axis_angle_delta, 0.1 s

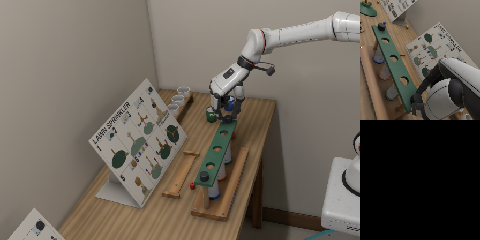R 560 -23 180, 0 -1 -100, 77 64 0, 11, tips 20 44 177, 22 88 178, 10 64 99, -14 59 89, -31 58 80. Base. Camera 147 1163 1046, 38 -73 -57, -91 -40 -9

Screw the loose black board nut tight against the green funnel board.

position: -0.1 0.1 0.0; rotation: 0.09 0.87 -0.49 0.1; gripper: 1.6; thumb: 0.1 -0.4 0.0; index: 0.0 0.4 0.0; middle: 0.0 0.0 -0.1; ring: 0.0 0.0 0.0; little: 0.0 0.0 0.0
base: 0.0 0.0 0.0
